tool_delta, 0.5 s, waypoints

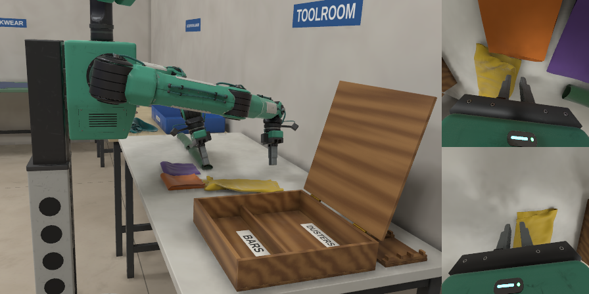R 224 457 1614, 3 95 -32, 23 -31 -92, 20. L -41 457 1582, 31 92 -25, -17 31 93, 20. Base. Camera 1378, 1 24 97, 100 -4 0

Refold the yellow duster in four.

R497523484511498530503 L478477489495512529503 B500500500
